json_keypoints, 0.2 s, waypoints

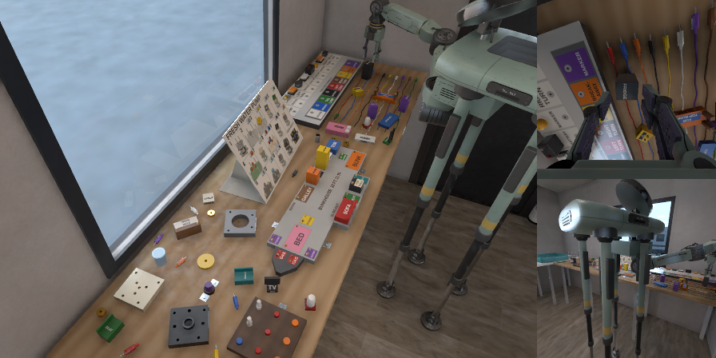R 754 -333 926, 0 0 -100, -100 -7 0, 49. Base. Camera -239 1324 1814, 53 -50 -69, -69 -72 0
{"arm": {"points": [753.7, -332.6, 1045.8, 788.8, -330.3, 925.9, 719.6, -335.1, 925.7]}, "base": [0.0, 0.0, 0.000]}

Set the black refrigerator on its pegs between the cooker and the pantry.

{"arm": {"points": [752.3, -332.7, 1021.8, 788.8, -330.3, 901.9, 716.7, -335.2, 901.7]}, "base": [-0.1, 0.1, 0.000]}
